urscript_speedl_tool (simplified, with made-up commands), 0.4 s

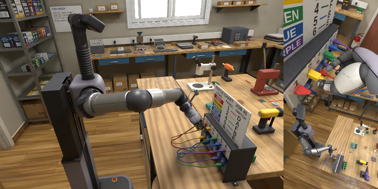R 282 553 677, 57 82 6, 11 0 -99, 12, tips 13 22 104, 13 56 105, 6 37 63, -8 34 55. Base. Camera 737, -2 47 88, 100 4 0

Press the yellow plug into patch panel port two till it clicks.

speedl(in_tool([-0.022, -0.001, 0.029, 0.00, 0.00, 0.00]), a=5)
rq_move(217)
set_thumb([0.000, 0.000, 0.000])
set_index([0.000, 0.000, 0.000])
set_middle([0.000, 0.000, 0.000])
set_ring([0.000, 0.000, 0.000])
set_base([0.000, 0.000, 0.000])
